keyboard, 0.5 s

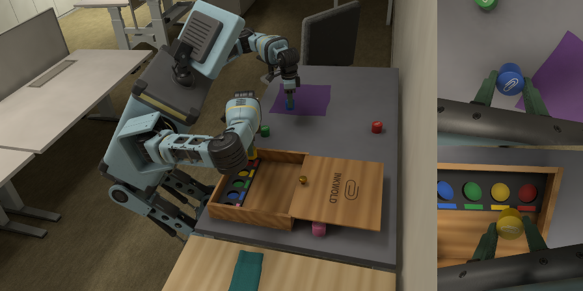R 3 897 1229, 1 100 0, 8 0 100, 40. L 195 899 1548, 0 100 0, 9 0 100, 40. Base. Camera 1017, -8 57 82, 99 13 0

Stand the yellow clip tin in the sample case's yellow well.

R> a31 f35 s10 x12 L> x12
